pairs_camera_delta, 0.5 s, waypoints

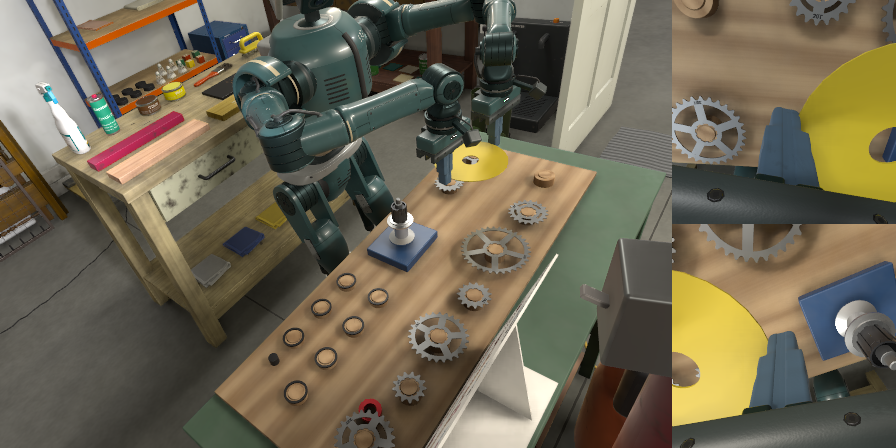R 228 -98 974, 18 75 64, -75 53 -41, 0. L 356 -189 1047, 18 74 65, -74 53 -41, 0. Base. Camera 774, -17 -74 -65

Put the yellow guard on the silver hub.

R: position x=-112 y=+42 z=-30 rotation rx=+0.3 ry=+0.2 rz=-0.3 grip=+1 | L: position x=-118 y=+44 z=-33 rotation rx=-0.4 ry=-0.2 rz=+0.6 grip=+1
